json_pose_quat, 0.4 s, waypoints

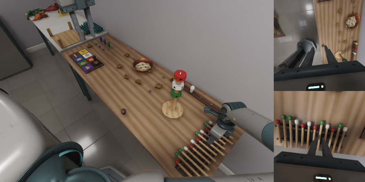R 565 -455 65, 0 0 -100, 95 -31 0, 20. L 521 209 498, 0 0 -100, 95 -31 0, 44. Base. Camera 113 -325 803, 56 38 -74, 52 -85 -5
{"right": {"position": [0.565, -0.455, 0.065], "rotation": [0.002, -0.810, -0.586, 0.000], "gripper": 0.020}, "left": {"position": [0.521, 0.209, 0.498], "rotation": [0.000, -0.808, -0.589, 0.002], "gripper": 0.044}, "base": [0.000, 0.000, 0.000]}

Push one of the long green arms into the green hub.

{"right": {"position": [0.565, -0.455, 0.025], "rotation": [0.001, -0.810, -0.586, -0.001]}, "left": {"rotation": [-0.001, -0.808, -0.589, 0.002]}}
